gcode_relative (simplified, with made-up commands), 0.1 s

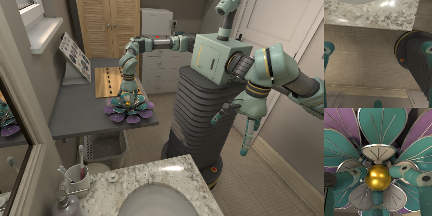R 537 -96 75, 0 -1 -100, -83 55 0, 41, tips 0 -28 145, 25 15 146, -25 14 145. L 373 478 275, 0 0 -100, 40 -91 0, 142, tips 0 82 147, 71 -41 147, -71 -41 147. Base. Camera 819 706 645, -44 -69 -58, -87 48 9

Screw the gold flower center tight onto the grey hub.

T1 G91 G1 X-0.1 Y0.3 Z-1.7 A0.2 B0.1 C3.0 S25.8
